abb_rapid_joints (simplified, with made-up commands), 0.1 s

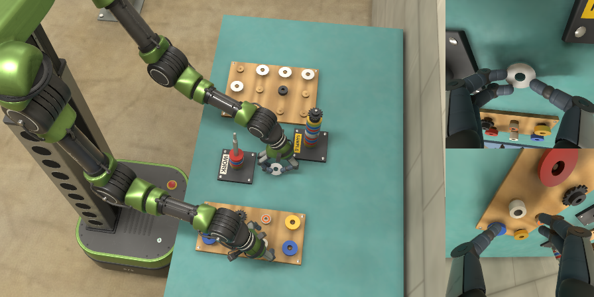R joints 14 11 86 1 -57 -138, 622 -290 63, 23 41 -88, -70 70 14, 62, tips 0 -40 146, 12 39 147, -12 39 147. L joints -21 25 58 -4 -46 -156, 631 -18 3, -8 -19 -98, 100 -6 -7, 27, tips 0 23 129, 12 -26 132, -12 -16 128. Torso joints 719. Base. Camera 672 -815 1604, -13 47 -87, 99 16 -6
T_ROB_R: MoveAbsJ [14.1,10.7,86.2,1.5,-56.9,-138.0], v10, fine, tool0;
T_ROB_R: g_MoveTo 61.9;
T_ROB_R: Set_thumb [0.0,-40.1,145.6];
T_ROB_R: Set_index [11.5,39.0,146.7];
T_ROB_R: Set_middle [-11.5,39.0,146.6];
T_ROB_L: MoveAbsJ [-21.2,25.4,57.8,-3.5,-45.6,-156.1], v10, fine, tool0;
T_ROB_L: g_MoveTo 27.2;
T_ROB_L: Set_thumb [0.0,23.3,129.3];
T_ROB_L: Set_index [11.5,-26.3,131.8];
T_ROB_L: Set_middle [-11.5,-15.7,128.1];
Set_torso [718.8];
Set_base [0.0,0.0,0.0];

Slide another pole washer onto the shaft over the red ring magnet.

T_ROB_R: g_MoveTo 62.4;
T_ROB_R: Set_thumb [0.0,-40.0,145.7];
T_ROB_R: Set_index [11.5,39.3,146.7];
T_ROB_R: Set_middle [-11.5,39.4,146.5];
T_ROB_L: MoveAbsJ [-21.2,25.2,58.4,-3.5,-46.1,-156.1], v30, fine, tool0;
T_ROB_L: g_MoveTo 11.7;
T_ROB_L: Set_thumb [0.0,12.4,124.3];
T_ROB_L: Set_index [11.5,-13.2,126.7];
T_ROB_L: Set_middle [-11.5,-13.9,127.6];
Set_base [0.1,0.1,0.0];
